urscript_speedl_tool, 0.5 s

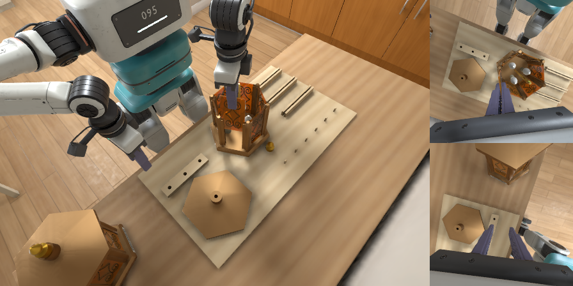R -255 567 296, 0 100 0, -79 0 62, 44. L 7 512 437, 0 100 0, 27 0 96, 3. Base. Camera 781, -7 85 52, 100 8 0

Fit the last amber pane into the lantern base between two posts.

speedl(in_tool([0.000, 0.000, 0.000, 0.00, 0.00, 0.00]), a=5) # right
rq_move(168) # right
speedl(in_tool([0.001, 0.000, 0.160, 0.00, 0.00, 0.00]), a=5) # left
rq_move(255) # left
set_base([0.000, 0.000, 0.000])
